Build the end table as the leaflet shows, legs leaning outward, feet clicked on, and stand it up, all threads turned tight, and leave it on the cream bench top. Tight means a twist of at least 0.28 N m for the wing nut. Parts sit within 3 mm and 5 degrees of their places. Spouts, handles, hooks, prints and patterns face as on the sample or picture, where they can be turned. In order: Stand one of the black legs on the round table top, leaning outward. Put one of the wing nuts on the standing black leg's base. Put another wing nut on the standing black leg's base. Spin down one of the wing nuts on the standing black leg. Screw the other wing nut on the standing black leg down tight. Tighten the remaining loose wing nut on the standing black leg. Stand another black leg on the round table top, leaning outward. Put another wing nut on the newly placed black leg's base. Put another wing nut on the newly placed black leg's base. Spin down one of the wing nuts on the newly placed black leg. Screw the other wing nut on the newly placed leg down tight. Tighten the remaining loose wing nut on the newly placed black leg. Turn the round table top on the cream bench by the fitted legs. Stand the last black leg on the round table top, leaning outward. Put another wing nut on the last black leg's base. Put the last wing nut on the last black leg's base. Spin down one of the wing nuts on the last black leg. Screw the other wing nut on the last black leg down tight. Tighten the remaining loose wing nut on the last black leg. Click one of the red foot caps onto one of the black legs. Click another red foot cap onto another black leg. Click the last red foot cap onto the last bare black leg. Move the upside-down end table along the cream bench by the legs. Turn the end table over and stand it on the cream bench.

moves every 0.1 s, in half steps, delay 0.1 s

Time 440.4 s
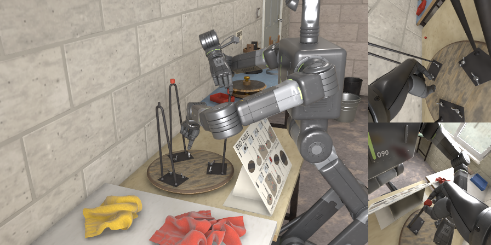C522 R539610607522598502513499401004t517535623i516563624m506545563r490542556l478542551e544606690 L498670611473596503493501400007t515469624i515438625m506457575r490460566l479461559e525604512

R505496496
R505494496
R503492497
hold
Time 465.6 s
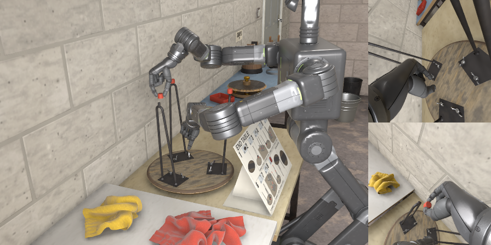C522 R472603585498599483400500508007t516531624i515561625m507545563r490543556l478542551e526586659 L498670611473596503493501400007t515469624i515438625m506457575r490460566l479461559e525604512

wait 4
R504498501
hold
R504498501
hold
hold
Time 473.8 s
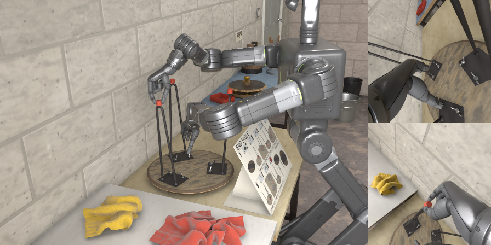C522 R471608579498598483400500508008t516532624i516563626m507545562r490543556l478542551e525589654 L498670611473596503493501400096t515512623i521398625m504394625r488393621l472396602e525605512

Rt500499500i500502500
Rt500499500i500502500
Rt500494500i500506500m500499503r500499502l500499501
R502498499t500491500i500506500m500499507r500500504l500499504
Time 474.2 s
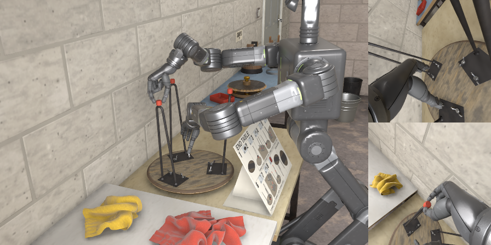C522 R471608579498598483400500508012t516529624i515567626m507544563r490543557l478541551e525589654 L498670611473596503493501400096t515512623i521398625m504394625r488393621l472396602e525604512

Rt500494500m499499508r500499504l500499503
Ri500501499m499500506r500499503l501499505
Rt499500500m500500505r500497504
Rm500500502r500498504l501499504
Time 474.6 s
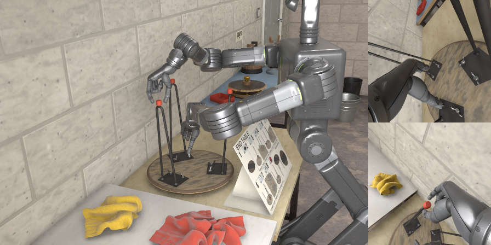C522 R471608579498598483400500508019t516523624i516571625m506543571r490541561l478540556e525589654 L498670611473596503493501400096t515512623i521398625m504394625r488393621l472396602e525604512

Rm500500502l500500502
Rr500500502
Rr500500502l500500501
hold
R502494501
R502486499
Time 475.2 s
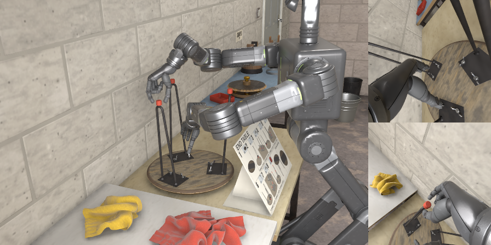C522 R471608579498598483400500508019t515523624i516571625m506543574r490540566l478539560e525589654 L498670611473596503493501400096t515512623i521398625m504394625r488393621l472396602e525604512

R502474499
R504462499501500498500
R504456499
R502468499
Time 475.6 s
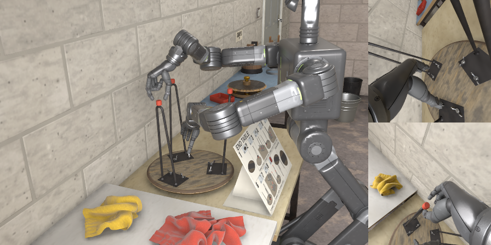C522 R471602579500599483400501508019t515523624i516571625m506543574r490540566l478539560e524585653 L498670611473596503493501400096t515512623i521398625m504394625r488393621l472396602e525604512

hold
hold
hold
Rt500498501i500503501m500500502
Rt500489502i500513502m499502516r500499506l501499502
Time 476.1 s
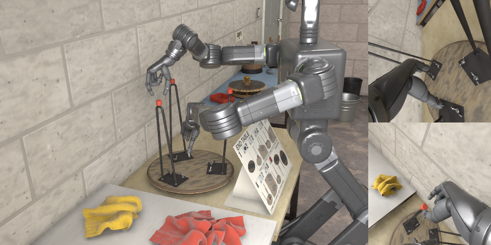C522 R471600579500599483400501508020t515522624i516572625m506543574r490540566l478539560e524584652 L498670611473596503493501400096t515512623i521398625m504394625r488393621l472396602e525604512

Rt500477501i502523501m498520539r499503529l502496516
Rt500471499i504527499m497544546r495535553l498515541
Rt500476497i502520497m499552531r496565545l493550544
Ri504511497m500538510r498560521l492562523
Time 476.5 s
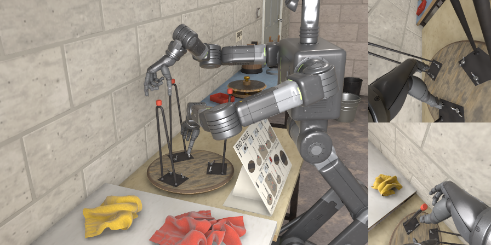C522 R471600579500599483400501508085t515493624i519602625m504583625r486573621l476556604e524584652 L498670611473596503493501400096t515512623i521398625m504394625r488393621l472396602e525604512

Ri503504499m500523501r502527502l494545500
Rr501511498l499520493
R504498501l500508496 Lt500495501i501499500m500501500r500502500l500501500
R519496507497492497500l501505498 L507488488501496496500t500489501i500504500m500507500r500507500l500505503
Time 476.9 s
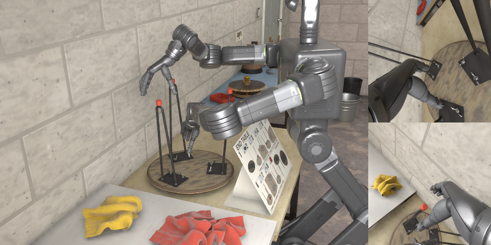C522 R471600579500599483400501508096t515488623i521606624m504606626r487606622l472602603e524584652 L498670611473596503493501400096t515511623i521398625m504394625r488394621l472396603e525604512

R539494520492484494500 L515474471503492489500t500485501i500510500m500512500r500512500l500508504
R563490534488472487500 L523456448507486479500t500494500i500511499m500512500r500513500
R583490544485462483500t500501500i500496501m500499499r500499500l500499501 L531444433509484473500t500495500i500503499m500505500r500506500l500507503
R597490550482454480500t500507501i500490501m500493499r500493500l500496502 L532438421509480466500i500502500m500505500r500504500l500505502
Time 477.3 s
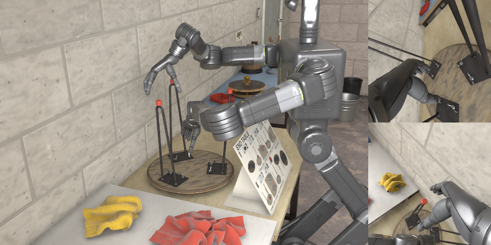C522 R482599584510597478401508492096t515488623i521604625m504606625r487607622l472603603e526589662 L502663602484599505501505400076t515498624i521409625m504406625r488408621l472405607e527602502

R604494554480450479500t500512502i500486501m500488500r500488500l500492504e532540585 L530434413511478464500t500494500i500503500m500501500
R605500556479446475500t500514501i500489500m500487500r500488500 L520436405512476461500t500499500i500502500r500501500
R605506556478444473500t500506501i500496500m500494501r500495500l500494503 L509440398512474459500m500502500r500501500e552478411
R597516550476442473500t500504500i500498500m500495500r500495500l500499501 L494446396511474458500e555484421
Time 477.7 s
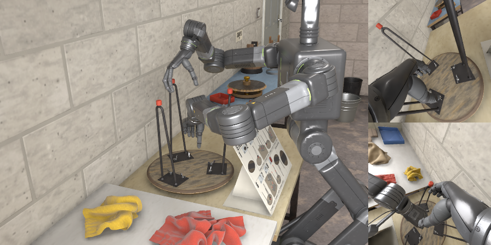C522 R499599593529592472409517462076t515501625i521590625m504593625r487594622l472596607e533597677 L507653587503599511516510402070t515495624i521411625m504408625r488409621l472408608e536598484

R585526545476442473500t500503500i500498500m500499500l500497501 L482452395512476459500e552488434
R571540539476440473500t500498500i499500500r500499500l500499500 L469460396512476459500e547494446
R558552532476440473500t500499500i499500500m500499500r500499500l500499500 L461464397514474459500e540496458
R546566523476440473500t501512500i500493500m500496500 L450468408514474459500
